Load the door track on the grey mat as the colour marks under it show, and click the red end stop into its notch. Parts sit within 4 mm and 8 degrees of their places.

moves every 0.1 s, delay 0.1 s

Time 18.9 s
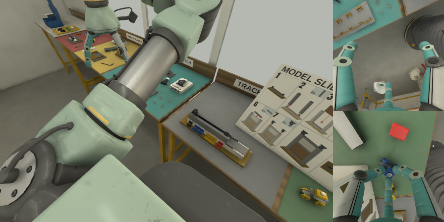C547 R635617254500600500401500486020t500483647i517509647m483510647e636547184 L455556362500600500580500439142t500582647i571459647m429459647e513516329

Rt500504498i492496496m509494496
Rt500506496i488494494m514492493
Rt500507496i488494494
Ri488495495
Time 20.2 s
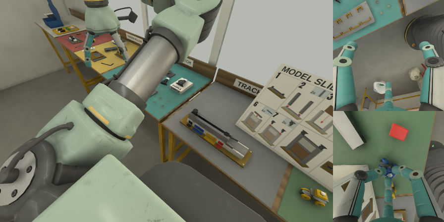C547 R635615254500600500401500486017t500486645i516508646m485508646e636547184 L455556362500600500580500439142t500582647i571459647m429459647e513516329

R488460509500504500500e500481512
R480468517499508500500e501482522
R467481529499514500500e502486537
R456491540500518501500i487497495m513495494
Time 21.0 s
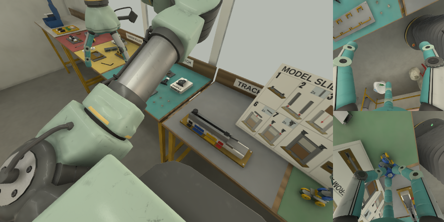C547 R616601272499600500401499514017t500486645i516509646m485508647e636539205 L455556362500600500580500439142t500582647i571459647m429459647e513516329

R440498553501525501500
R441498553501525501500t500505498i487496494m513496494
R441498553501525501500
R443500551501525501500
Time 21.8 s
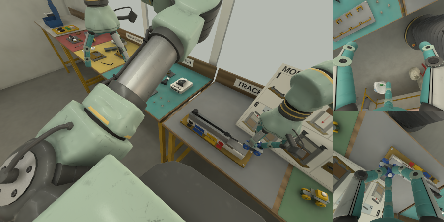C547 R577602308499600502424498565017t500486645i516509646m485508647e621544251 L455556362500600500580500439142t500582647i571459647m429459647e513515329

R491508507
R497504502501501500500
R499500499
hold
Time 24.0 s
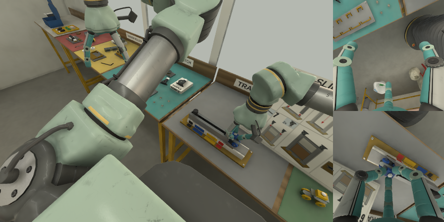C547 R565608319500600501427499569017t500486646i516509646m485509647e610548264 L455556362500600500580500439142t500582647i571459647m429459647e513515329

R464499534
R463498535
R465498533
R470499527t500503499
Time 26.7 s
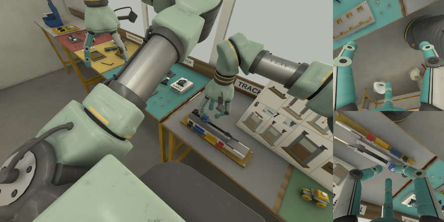C547 R546598337500600502427499568033t500476647i521513647m479512647e588541279 L455556362500600500580500439142t500582647i571459647m429459647e514515328

R559503446499495500500
R563504441499494500500
R564505440499494500500
R563504440499494500500
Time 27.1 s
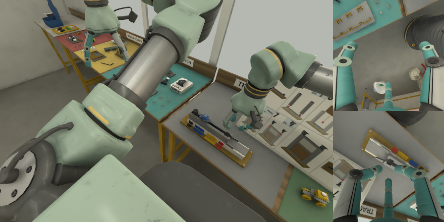C547 R565599320500600501423499564033t500476647i521513647m479512647e609541264 L455556362500600500580500439142t500582647i571459647m429459647e513515328

R563505440499494500500
R563504441499494500500
R564505441499494500500
R563506441499495500500
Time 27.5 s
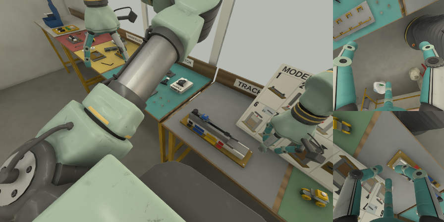C547 R587601300500600501419499558033t500476647i521513647m479512647e627542241 L455556362500600500580500439142t500582647i571459647m429459647e513515329

R562509442499495499500
R556514448499496499500
R547520456500497499500
R533522468
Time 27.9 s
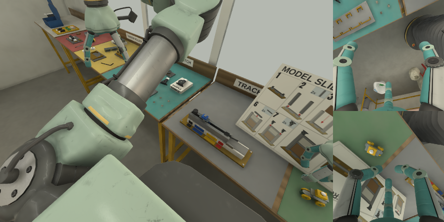C547 R609604280500600500415500553033t500476647i521513647m479512647e636543215 L455556362500600500580500439142t500582647i571459647m429459647e513515329

R521519479500499500500
R511511490
R504504496
hold
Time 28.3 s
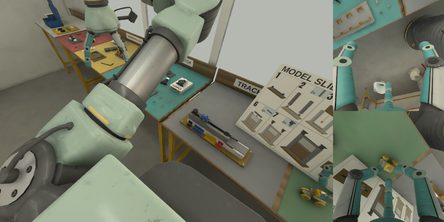C547 R619611271499600500414499551033t500476647i521513647m479512647e637547203 L455556362500600500580500439142t500582647i571459647m429459647e513515329

hold
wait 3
R498499501
hold
hold
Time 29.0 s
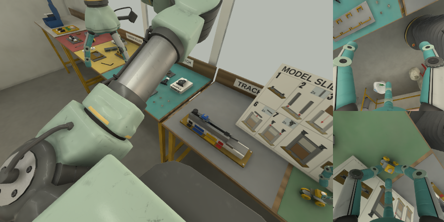C547 R619612271500600500414500551033t500476647i521513647m479512647e637547203 L455556362500600500580500439142t500582647i571459647m429459647e513515329

hold
hold
R499504499
R498509499
R498513499
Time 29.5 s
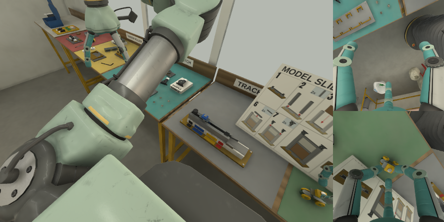C547 R619612272500600500414500551033t500476647i521513647m479512647e638548203 L455556362500600500580500439142t500582647i571459647m429459647e513515329

R499513499
R499509499
hold
hold
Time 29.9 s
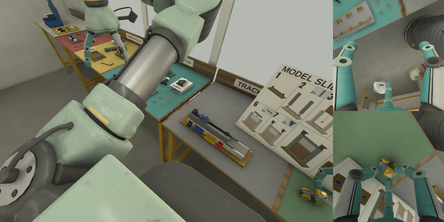C547 R619617271500600500414500551033t500476647i521513647m479512647e638550204 L455556362500600500580500439142t500582647i571459647m429459647e513515329

Rt500505500i496497500m504497500
Rm505497500
Rt500505500i496497500m505497500
Rt500505500i495497500m505497500
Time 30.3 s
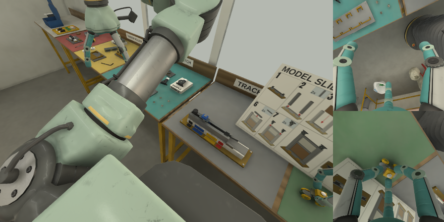C547 R619617271500600500414500551025t500480647i518510647m482510647e638550204 L455556362500600500580500439142t500582647i571459647m429459647e513515329

Rt500505500i495497500m506497500
Rt500505500i499500500m501500499
Rt500501499i497499498m504498498
Rt500504498i493496497m508496496
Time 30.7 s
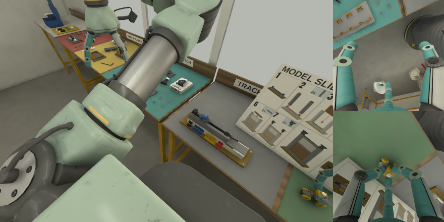C547 R619617271500600500414500551020t500484647i517509647m483509647e638550204 L455556362500600500580500439142t500582647i571459647m429459647e513515329

Rt500507496i488493494m513493494
Rt500509496i487493493m514493493
Ri487494494
hold
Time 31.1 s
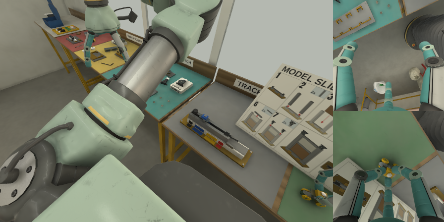C547 R619617271500600500414500551017t500485646i516508647m485508647e638550204 L455556362500600500580500439142t500582647i571459647m429459647e513515329

hold
R499490500m513494494
R499480500
R498466501
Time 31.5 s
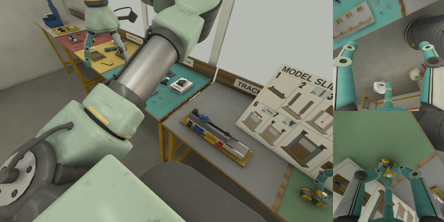C547 R619616271500600500414500551017t500485646i516508647m485508647e637550204 L455556362500600500580500439142t500582647i571459647m429459647e513515329

R495458503
R486460510500502500500
R476469520500503500500e495481530
R462483532500506500500
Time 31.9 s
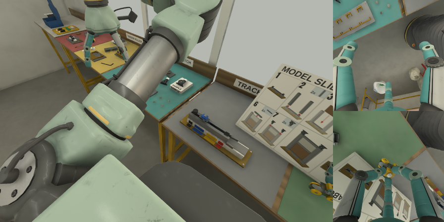C547 R616603274500600501415499552017t500485646i516508647m485508647e637544205 L455555362500600500580500439142t500582647i571459647m429459647e513515329

R451492542500508500500i487495494
R442498549500509500500
R438499553501510500500
R436499554501510500500
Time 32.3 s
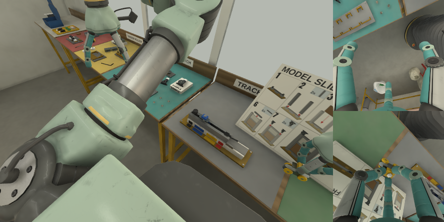C547 R597601290500600500421500561017t500485646i516508647m485508647e632542229 L455556362500600500580500439142t500582647i571459647m429459647e513516329

R437498552501510500500
R443502546501508500500
R453507539501507500500
R467511528
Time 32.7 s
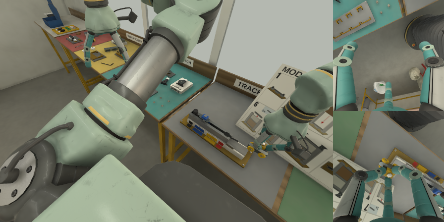C547 R579601306500600501427500568017t500485646i516508647m485508647e623543247 L455556362500600500580500439142t500582647i571459647m429459647e513516329

R478513517t500507497i487495494m514495494
R490509508501501501500
R496504502
hold
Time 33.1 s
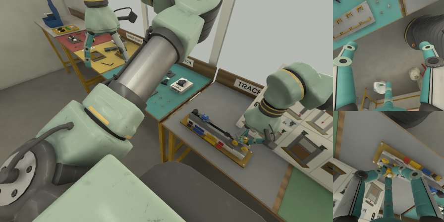C547 R571606313500600501429499571017t500485646i516508647m485508647e616547257 L455556362500600500580500439142t500582647i571459647m429459647e513516329

R500498498501500500500
hold
hold
hold
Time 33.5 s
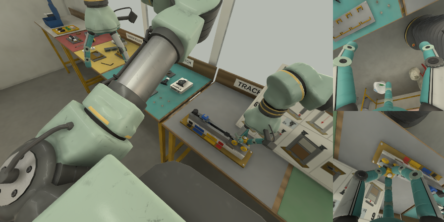C547 R571606313500600502429498571017t500485646i516508647m485508647e616547257 L455556362500600500580500439142t500582647i571459647m429459647e513516329

hold
R501499498
hold
hold
R500499498
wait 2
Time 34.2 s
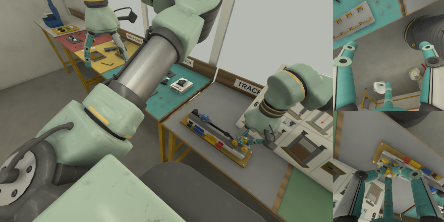C547 R572606312500600502429498571017t500485646i516508647m485508647e616547257 L455556362500600500580500439142t500582647i571459647m429459647e513516329

R498503500
R496507502501500501500
R491507507
R488504511t500506497i486496494m514495493
R484500515
